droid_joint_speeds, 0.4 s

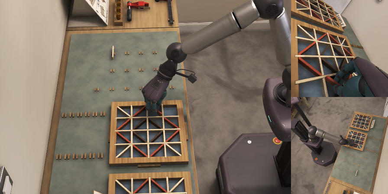R joints 20 30 23 92 29 34 -71, 611 71 51, 7 0 -100, 68 73 5, 1, tips 15 38 124, 23 54 125, 7 54 125, -11 43 56, -22 42 51. Torso joints 570. Base. Camera 658 1020 1254, -1 -64 -77, -100 3 -2

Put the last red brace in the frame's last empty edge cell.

[0.04, 0.06, 0.02, -0.03, 0.04, 0.04, -0.02, 1.00, 0.000, 0.000, 0.000, 0.000, 0.000, 0.000, 0.000, 0.000, 0.000, 0.000, 0.000, 0.000, 0.000, 0.000, 0.000, 0.000, 0.000, 0.000, 0.000]
